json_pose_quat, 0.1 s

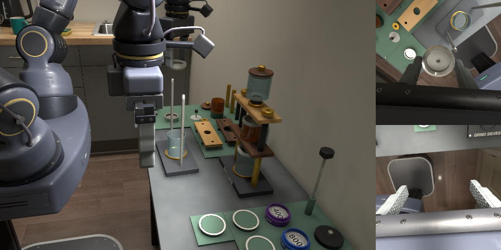R 303 -321 272, 0 0 -100, 0 -100 0, 110. L 436 99 275, 0 0 -100, -72 -70 0, 57. Base. Camera 276 -710 503, 22 86 -47, 97 -22 4
{"right": {"position": [0.303, -0.321, 0.272], "rotation": [0.001, 1.000, 0.000, -0.001], "gripper": 0.110}, "left": {"position": [0.436, 0.099, 0.275], "rotation": [0.001, -0.921, 0.389, 0.002], "gripper": 0.057}, "base": [0.000, 0.000, 0.000]}

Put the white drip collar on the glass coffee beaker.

{"right": {"rotation": [0.000, 1.000, 0.000, -0.001]}, "left": {"position": [0.430, 0.049, 0.294], "rotation": [0.000, -0.921, 0.389, 0.001], "gripper": 0.052}}
